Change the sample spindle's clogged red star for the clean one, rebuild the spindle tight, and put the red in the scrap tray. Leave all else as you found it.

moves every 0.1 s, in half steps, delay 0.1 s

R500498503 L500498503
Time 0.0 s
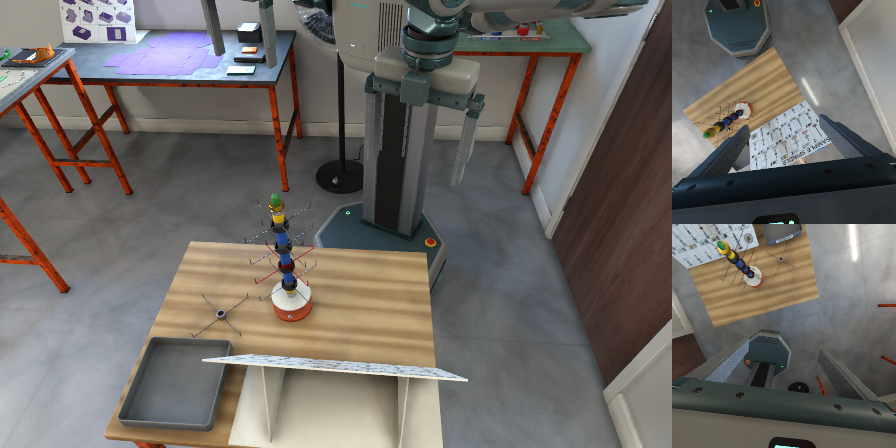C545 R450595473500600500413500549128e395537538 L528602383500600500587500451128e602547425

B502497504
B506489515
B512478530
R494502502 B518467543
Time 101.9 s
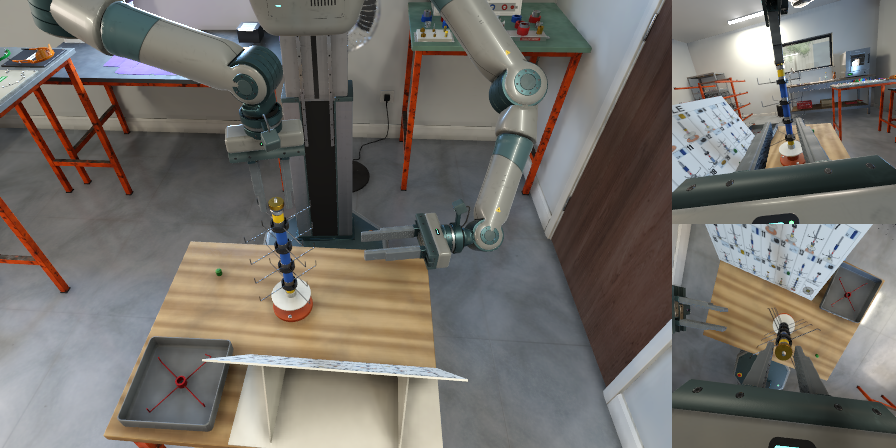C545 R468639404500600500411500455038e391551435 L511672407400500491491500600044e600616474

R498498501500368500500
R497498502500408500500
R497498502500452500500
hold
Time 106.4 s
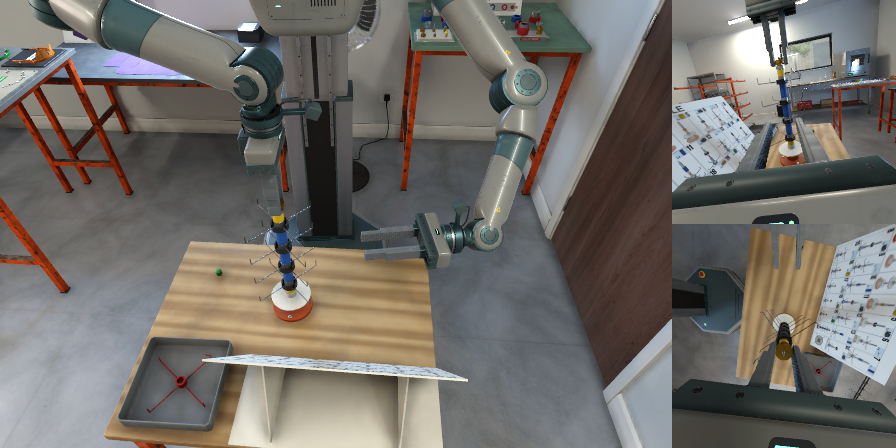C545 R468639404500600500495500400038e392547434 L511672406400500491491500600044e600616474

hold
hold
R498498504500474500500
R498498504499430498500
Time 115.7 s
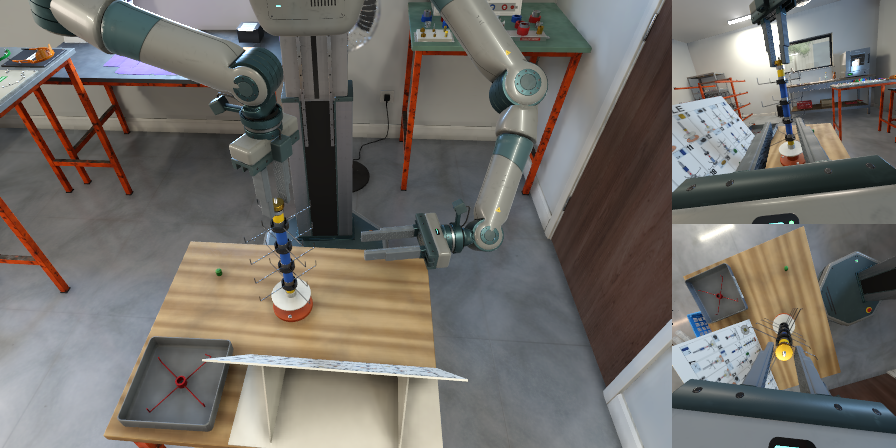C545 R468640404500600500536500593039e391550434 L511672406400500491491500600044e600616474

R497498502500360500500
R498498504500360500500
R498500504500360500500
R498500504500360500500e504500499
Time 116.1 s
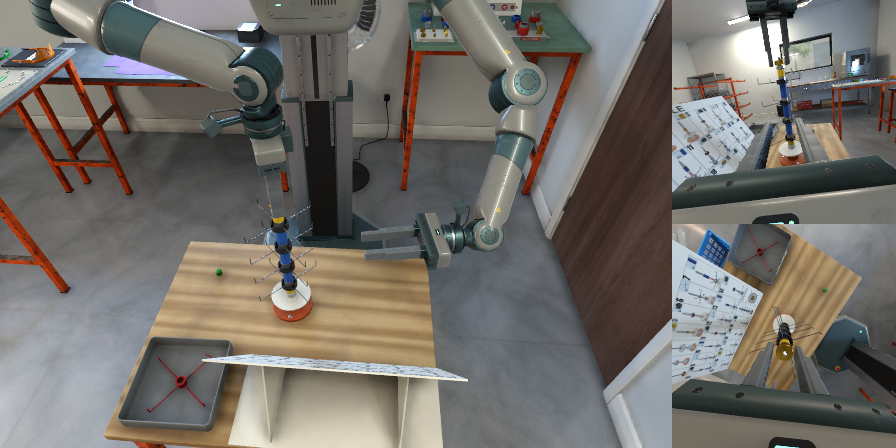C545 R468640404500600500446500584039e391551434 L511672406400500491491500600044e600615474

R497498502500362500500
R498498501500362500500
R498498501500362500500
R498498501500360500500
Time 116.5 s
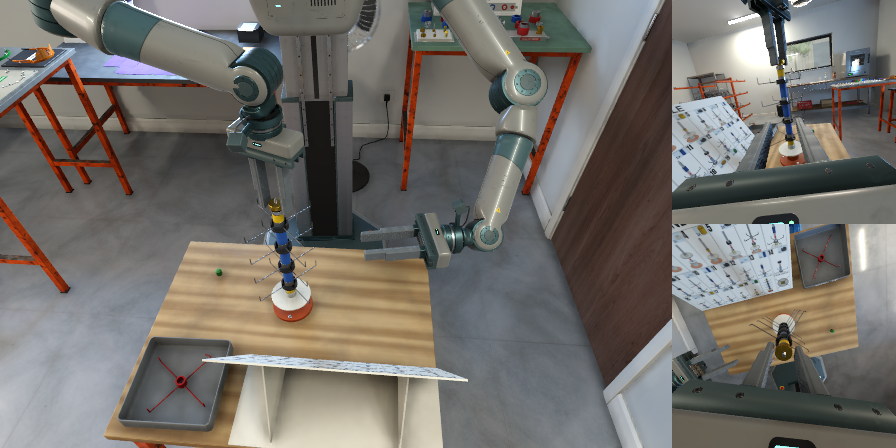C545 R468640404500600500404500527039e391550434 L511672406400500491491500600044e600616474

R498498504500360500500
R498498504500360500500
R498498504500360500500e504498499
R498498501500368500500
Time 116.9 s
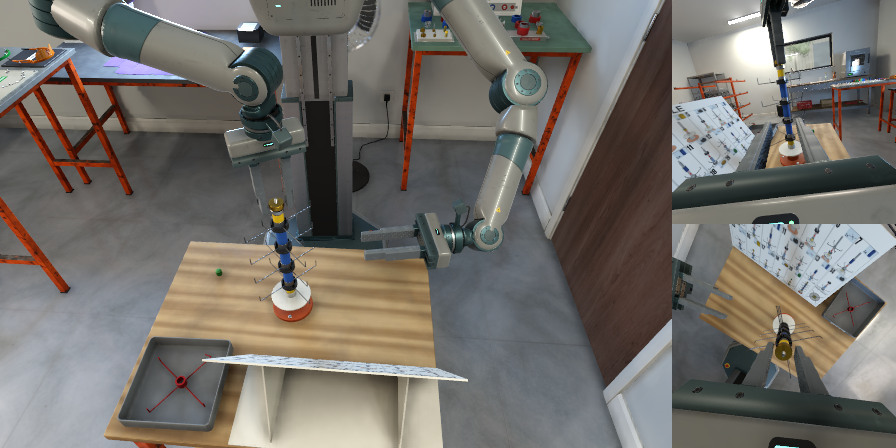C545 R468640404500600500422500438039e391551435 L511672406400500491491500600044e600616474

R498498501500408500500
R498498501500452500500
hold
R497498502500496500461
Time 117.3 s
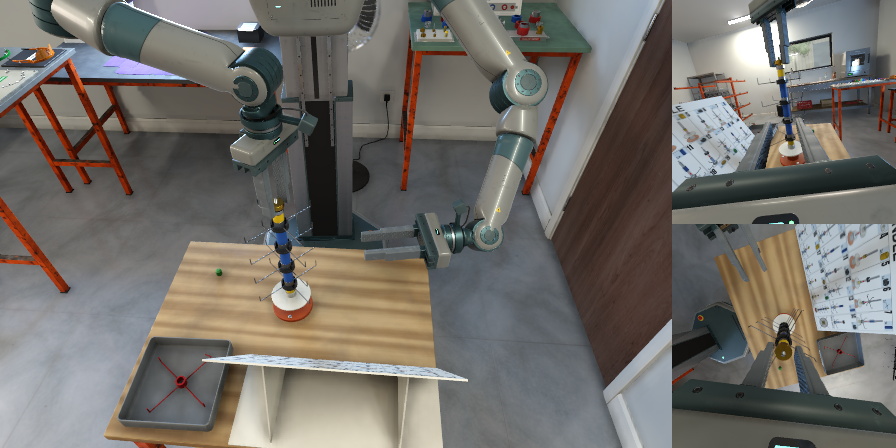C545 R468640404500600500452500412039e391551434 L511672406400500491491500600044e600616474

hold
hold
hold
R497498502500508500500
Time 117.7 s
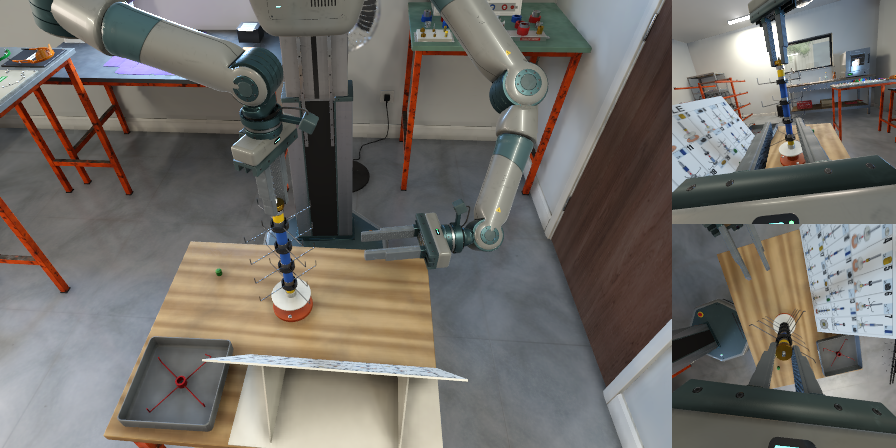C545 R468640404500600501453500412028e391551434 L511672407400500491491500600044e600616474

R497498502500546500500
R497498502498590501500
R497498502498622501500
R497498502500634500500
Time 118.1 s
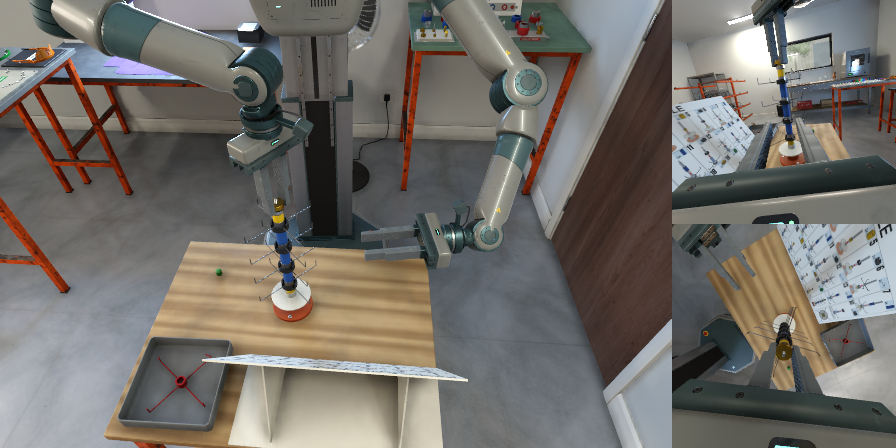C545 R468640404500600500421500439028e391551435 L511672406400500491491500600044e600616474

R497498502500638500500e506500498
R497498502500640500500
R497498502500640500500
R497498502500640500500
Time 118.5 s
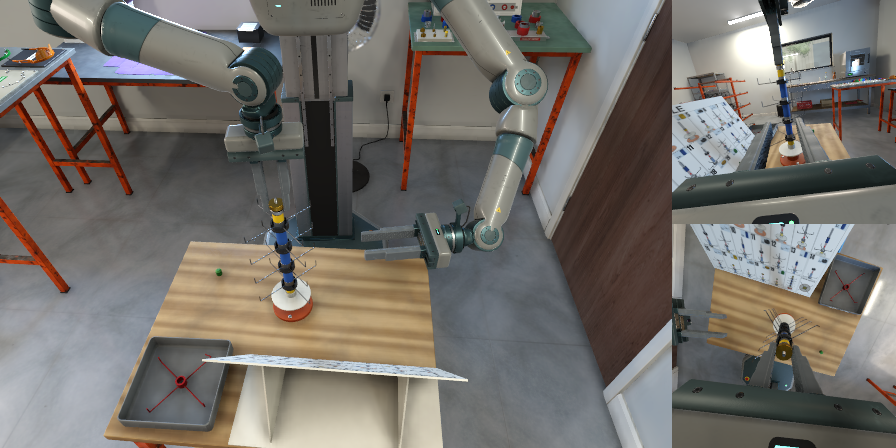C545 R468640404500600500404500527028e391551435 L511672406400500491491500600044e600616474

R498498501500640500500e504496499
R498498501500640500500
R498498501500640500500
R498498501500640500500
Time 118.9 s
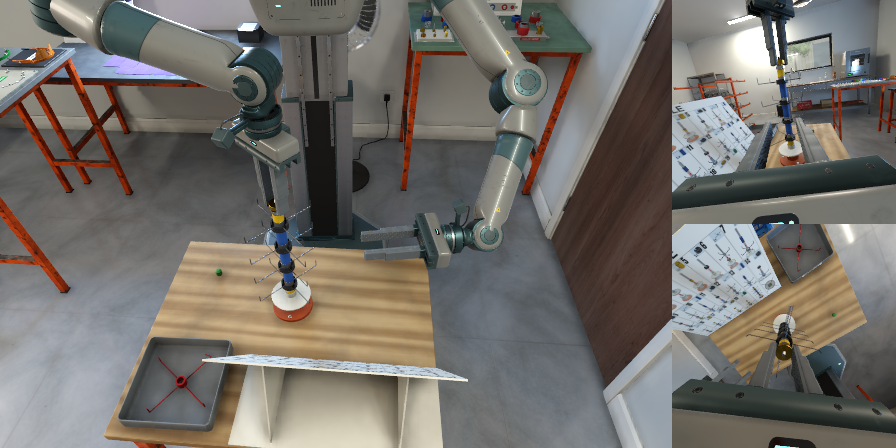C545 R468640404500600500447500585028e391550435 L511672407400500491491500600044e600616474

R498498501500640500500
R498498501500640500500
R498498501500638500500e504496499
R498498501500638500500
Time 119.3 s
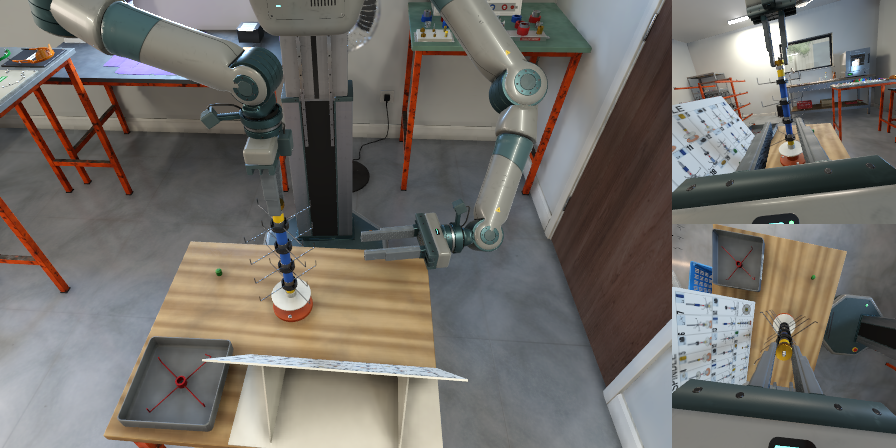C545 R468640404500600500527500596028e391550435 L511672407400500491491500600044e600616474

R498498501502640499500
R498498501502640499500
R498498501500640500500
R498498501500640500500
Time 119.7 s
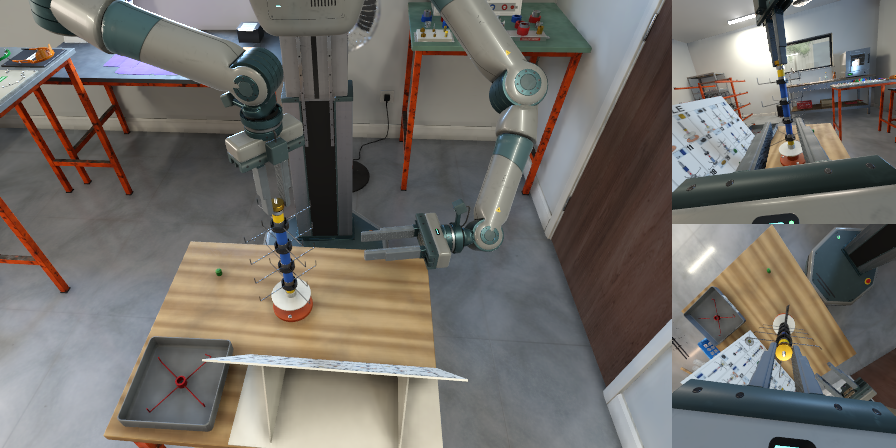C545 R468640404500600500589500545028e391550434 L511672407400500491491500600044e600616474

R498498501500640500500e506500498
R498498501500640500500
R498498501500640500500
R497498500500640500500e504496499
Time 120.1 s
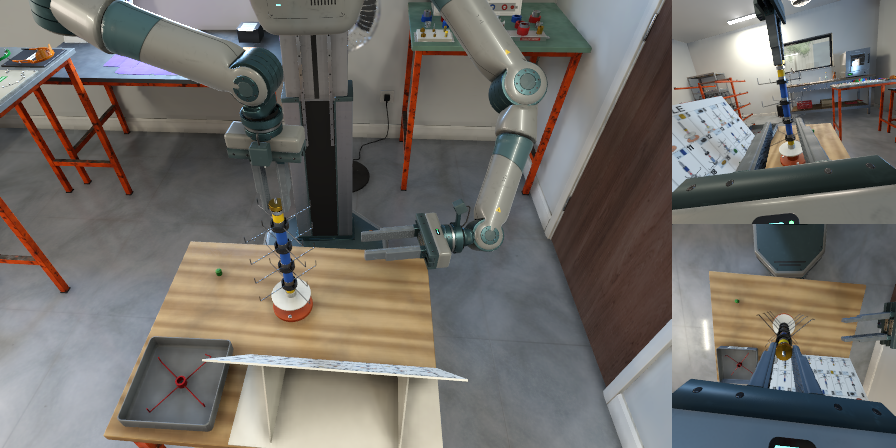C545 R468640404500600500589500454028e391550434 L511672406400500491491500600044e600615474

R497498500500640500500
R497498500500638500500
R497498500500638500500
R497498500500632500500
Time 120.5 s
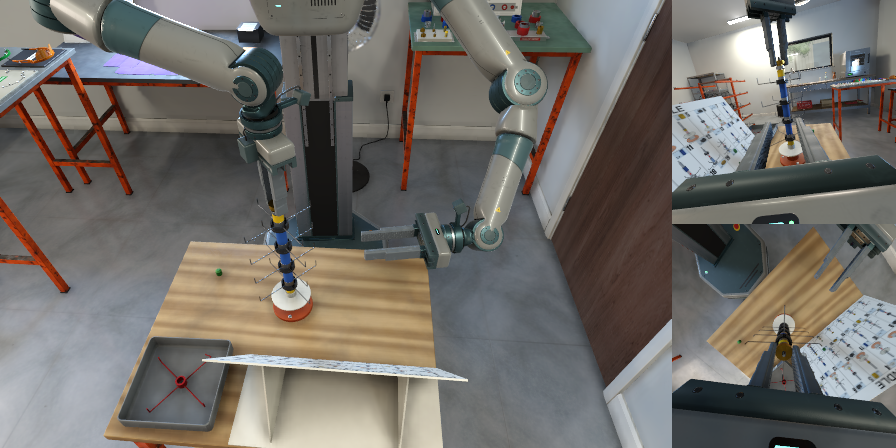C545 R468640404500600500527500404028e391549434 L511672407400500491491500600044e600616474

R496498501500594500500
R497498502500550500500
hold
hold
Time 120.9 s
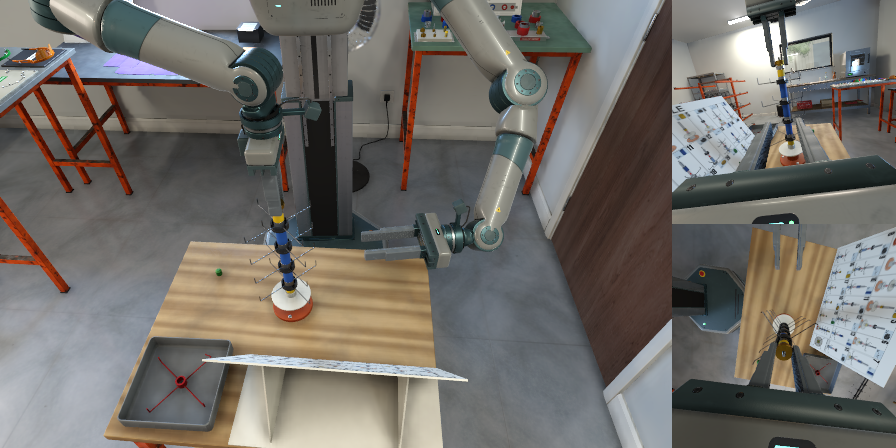C545 R468640404500600500496500400028e391549434 L511672406400500491491500600044e600616474

hold
hold
R497498502500500500510
hold
hold
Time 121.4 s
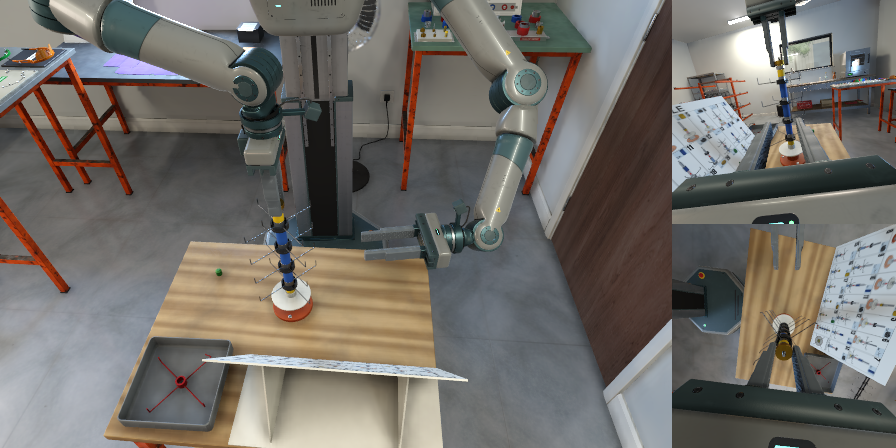C545 R468640404500600500495500400038e391549435 L511672406400500491491500600044e600616474

hold
R498498501500476500500
R498498501500434500500e504498499
R500498503500398500500
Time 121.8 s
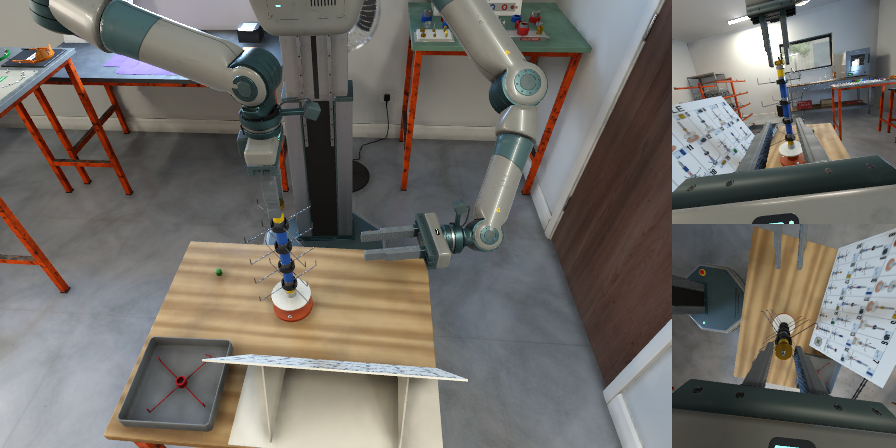C545 R468640404500600500517500402038e391549434 L511672407400500491491500600044e600616474

R500498503500378500500
R498498504500372500500
R497500502500370500500
R497500502500370500500
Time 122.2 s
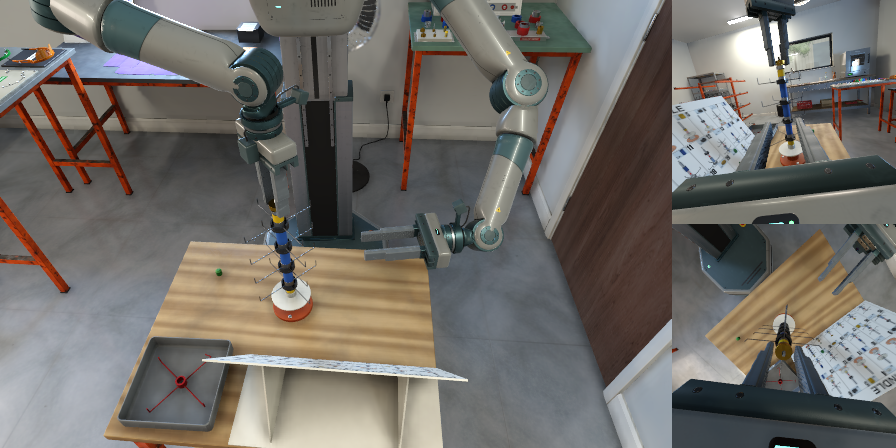C545 R468640404500600500574500433038e391549434 L511672406400500491491500600044e600616474

R498498501499370498500e506500498
R498498501499368498500
R500498503499368498500
R498498504500368500500
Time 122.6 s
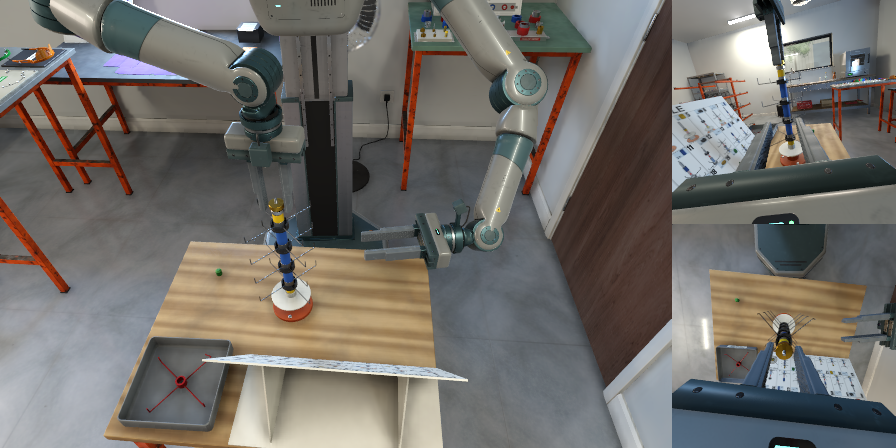C545 R468640404500600500599500515038e391549434 L511672406400500491491500600044e600616474

R497498502500370500500
R498498501500370500500
R498498501499370498500
R498498501499370498500e500504500
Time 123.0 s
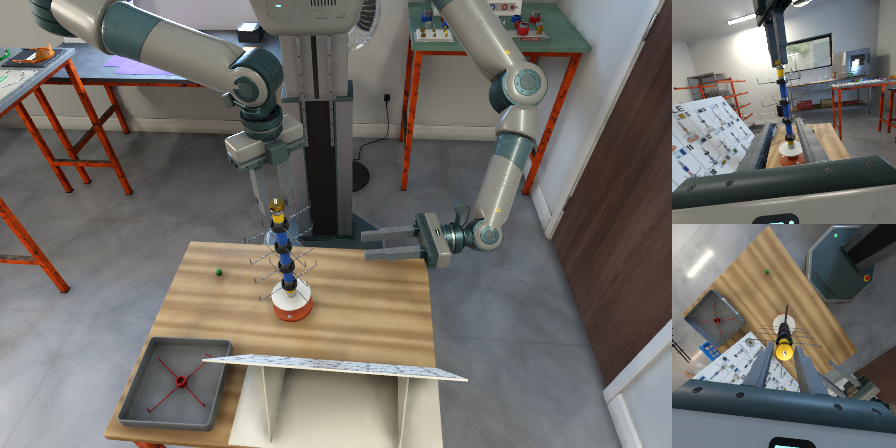C545 R468640404500600500560500580038e391550434 L511672406400500491491500600044e600616474

R498498504500370500500
R498498504500392500500
R498498504500434500500
hold
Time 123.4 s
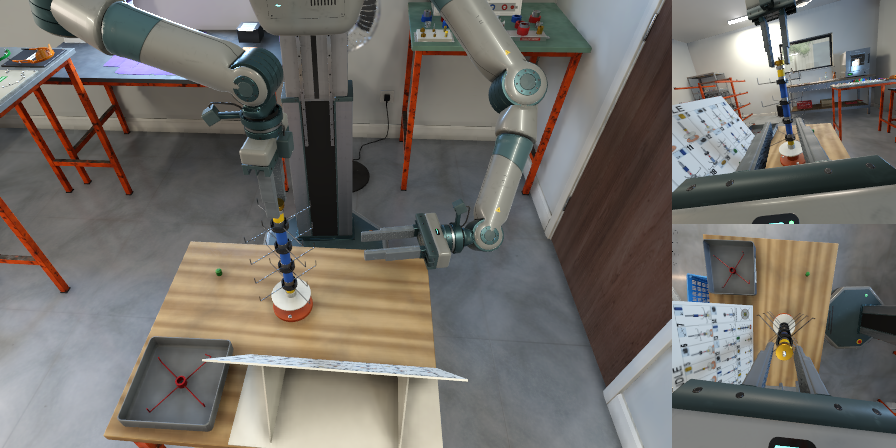C545 R468640404500600500507500600038e391550434 L511672406400500491491500600044e600616474

R497498502500492500500
R497498502500498500462
hold
R498498501
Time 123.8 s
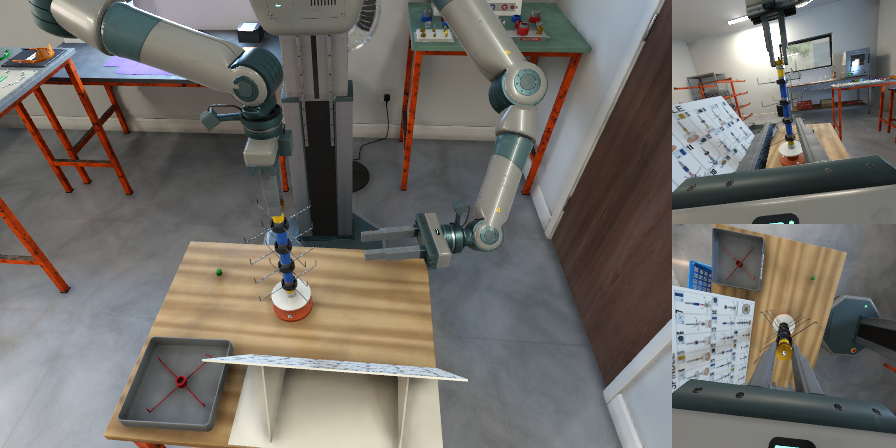C545 R468640404500600500505500600028e391550434 L511672407400500491491500600044e600616474

hold
R498498501500524500500
R498498501500566500500
R498498501500604500500e504496499
R498498501500626500500
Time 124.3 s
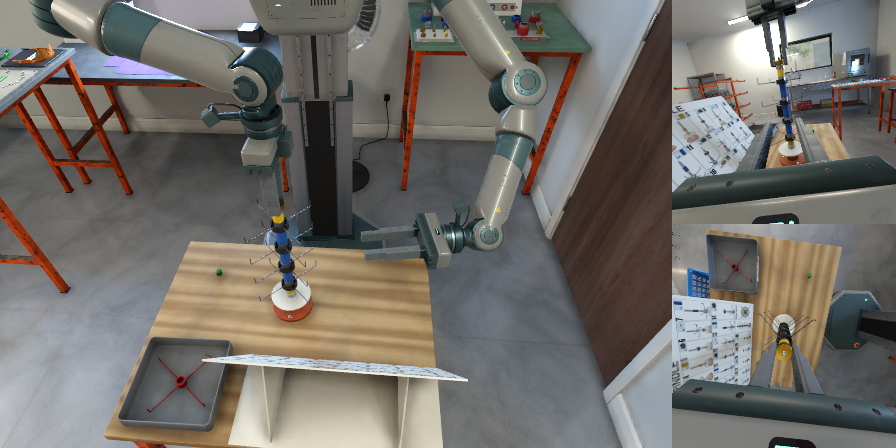C545 R468640404500600500536500593028e391550434 L511672407400500491491500600044e600616474

R498498501500632500500
R498498501500634500500
R498498501500634500500
R498498501500634500500
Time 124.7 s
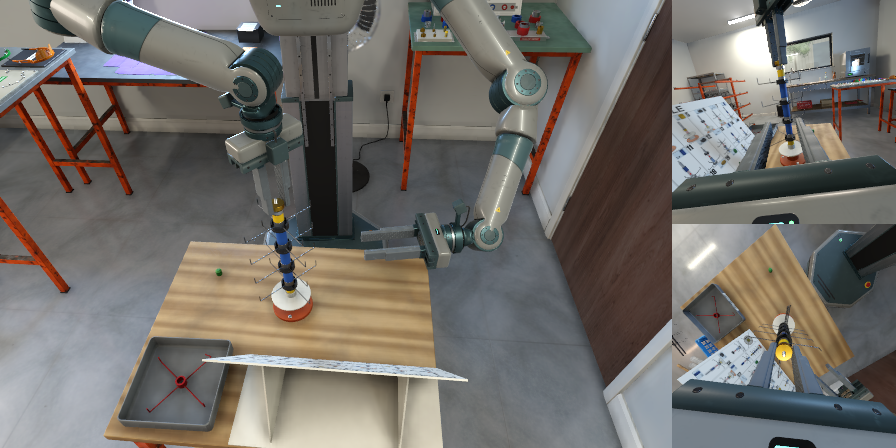C545 R468640404500600500592500540028e391550435 L511672407400500491491500600044e600616474

R498498501500634500500e506500498
R497498500500634500500
R497498500500634500500
R497498500500634500500
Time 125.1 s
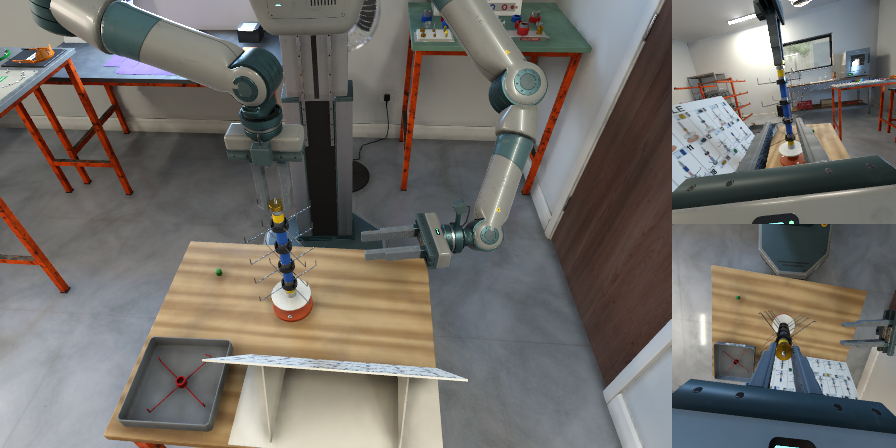C545 R468640404500600500596500472028e391550434 L511672406400500491491500600044e600615474

R497498500500618500500e504496499
R497498500500590500500
R497498500500566500500
R497498500501554502500
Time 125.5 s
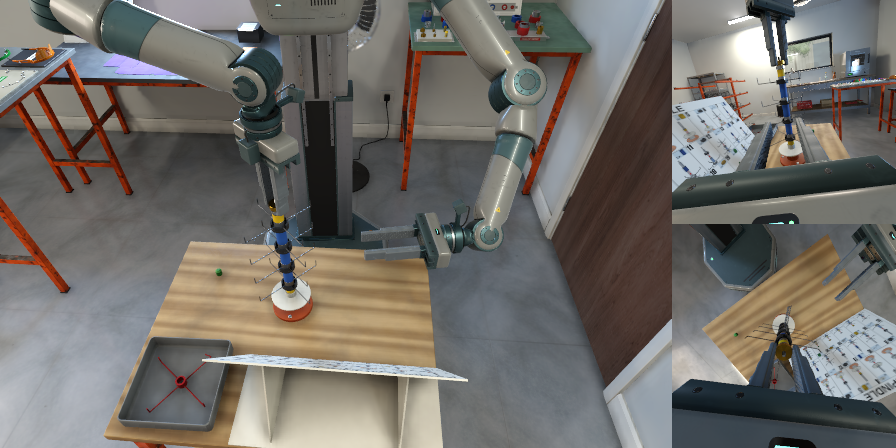C545 R468640404501600500559500420028e391549434 L511672407400500491491500600044e600616474

R497498500501550502500
R497498500500548500500
R498498501500540500500
R498498501498526501500
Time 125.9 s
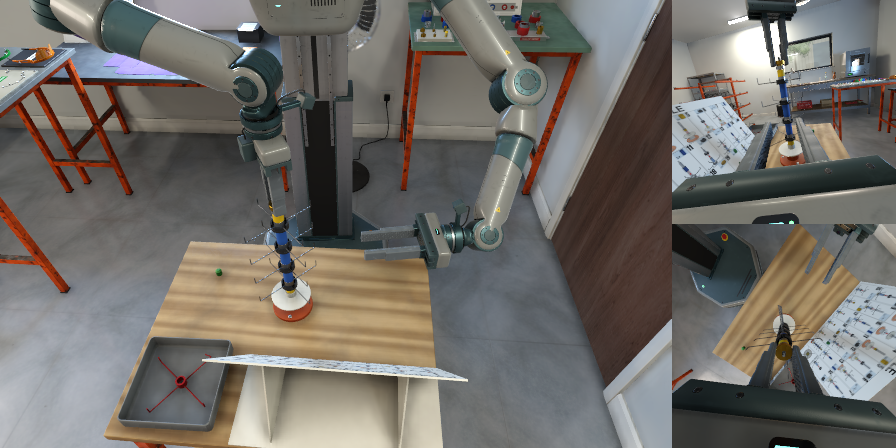C545 R468640404500600500532500405029e391549434 L511672406400500491491500600044e600616474

R498498501
R498498501500506500500
hold
hold
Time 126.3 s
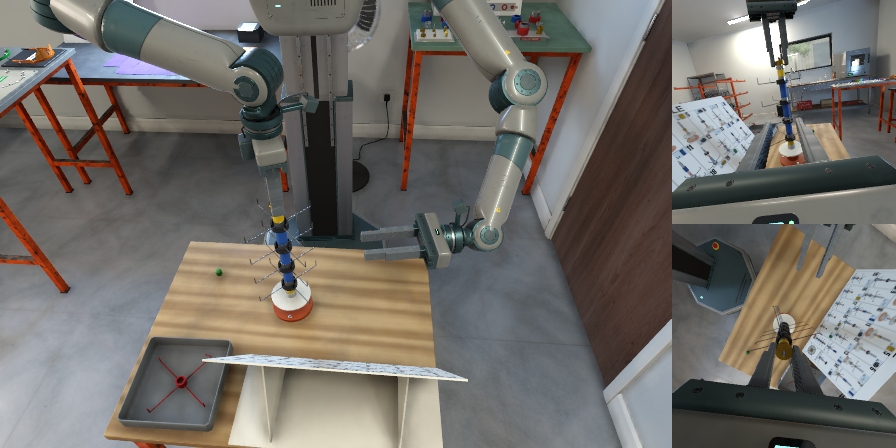C545 R468640404500600500528500404029e392549434 L511672406400500491491500600044e600616474

R498498501500502500515
hold
R500498503500502500500
hold
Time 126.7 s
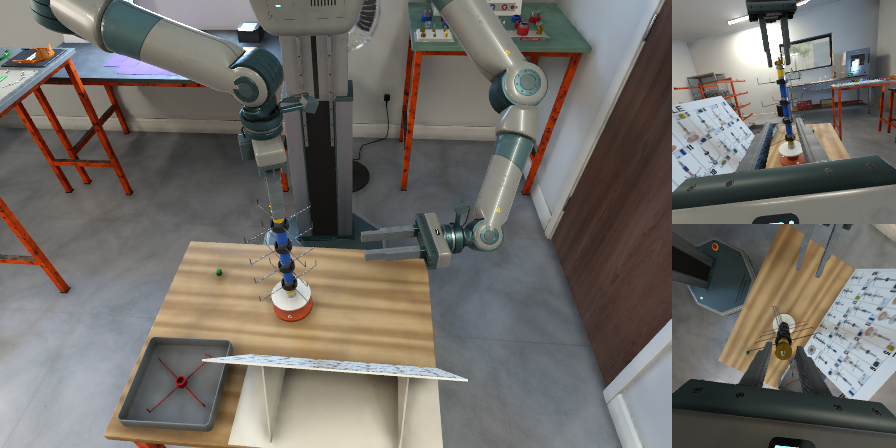C545 R468640404500600500527500404044e392549434 L511672406400500491491500600044e600616474

R498494504
R497472502
R497448502
R494430505500498500500
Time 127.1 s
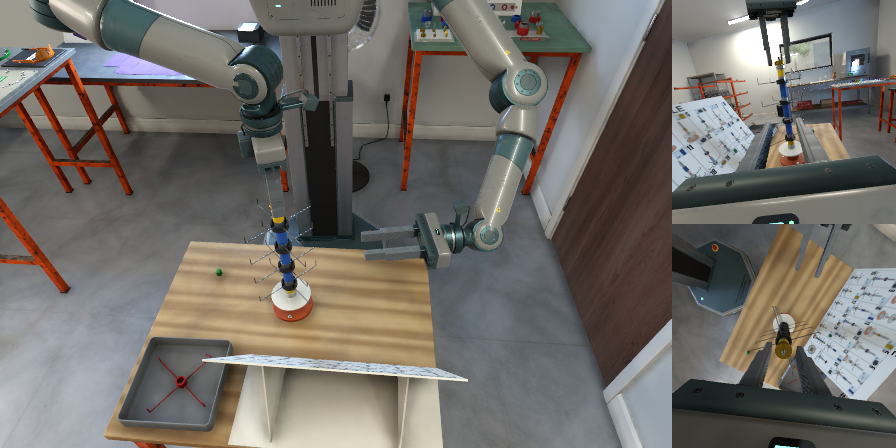C545 R468635404500600500527500404044e391547435 L511672406400500491491500600044e600616474

R486430511500496500500
R467446519500488500500
R444470529500480500500
R415492545500470500500
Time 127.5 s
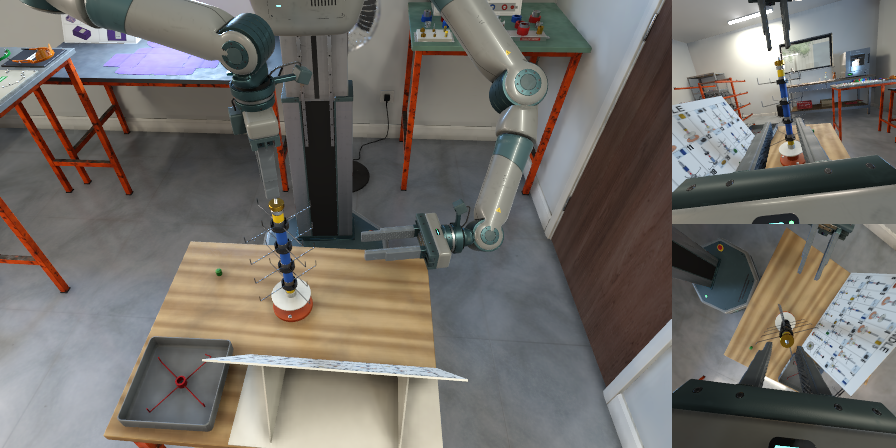C545 R462626407500600500534500406044e386541437 L511672407400500491491500600044e600616474

R394504557500462500500e400498544
R382512564500458500500e390500555
R379514566502456499500
R382520564502454499500
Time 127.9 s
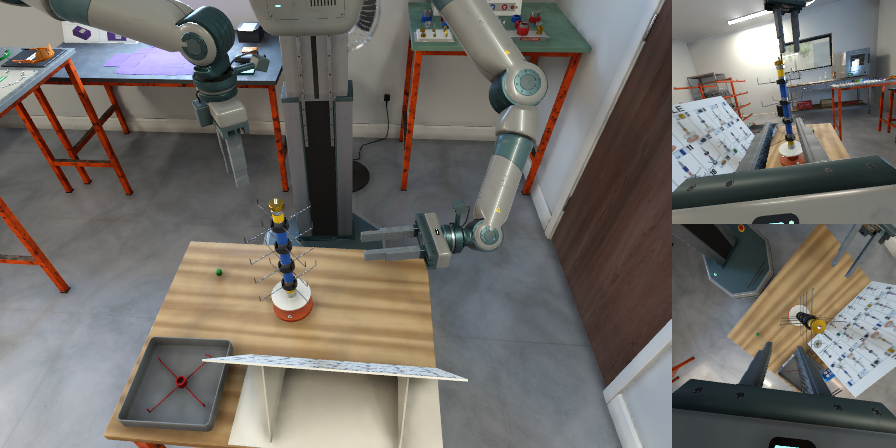C545 R442629417501600499557499418044e367541446 L511672407400500491491500600044e600616474

R386530563501454502500
R397544557501452502500
R408558551501452502500
R423574544501452502500e443536548
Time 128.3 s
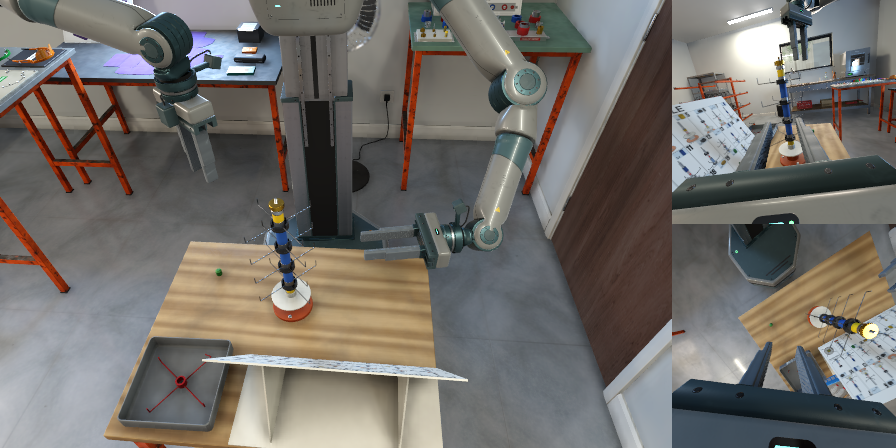C545 R424637426500600500578500437044e350546457 L511672407400500491491500600044e600616474

R436590536500452500500e462544536
R454606526500454500500e479548522
R469620519500454500500
R482628512500456500500
